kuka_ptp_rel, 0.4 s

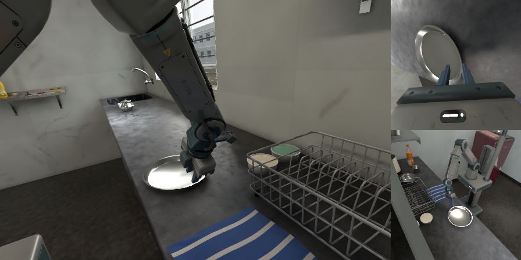R joints -3 40 20 106 34 30 -12, 537 264 62, 1 51 -86, 1 -86 -50, 28. Torso joints 532. Camera 327 -228 388, 40 85 -33, 89 -45 -8

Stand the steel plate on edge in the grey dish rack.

PTP_REL {A1 -1.31, A2 3.84, A3 0.62, A4 -0.89, A5 0.54, A6 -3.43, A7 -0.66}
